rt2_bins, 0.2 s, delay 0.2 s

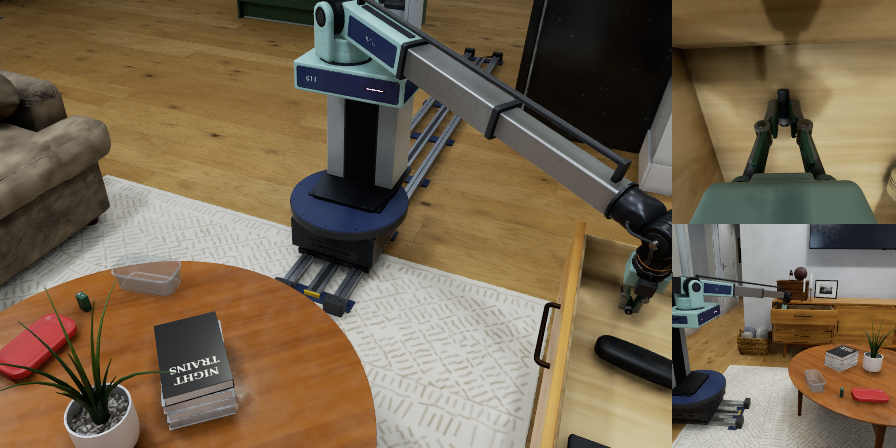R 530 874 532, -25 0 -97, -1 100 0, 13. Camera 1545 657 1333, -74 -34 -59, -42 91 1

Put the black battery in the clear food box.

0 131 128 158 128 128 123 255
